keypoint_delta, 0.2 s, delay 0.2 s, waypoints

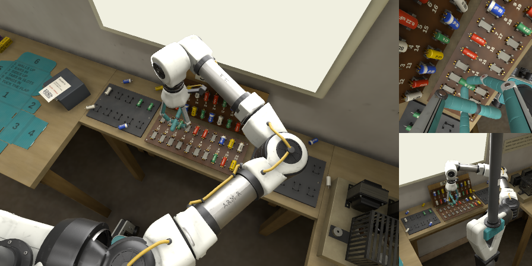R -85 807 464, 1 100 -3, -40 -2 -92, 36, tips 0 53 154, 9 3 201, -9 3 200. Base. Camera 873, -2 88 47, 100 2 0

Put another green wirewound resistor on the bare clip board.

R611515472492499493504501519t500500500i486497495m514497495 B500500500
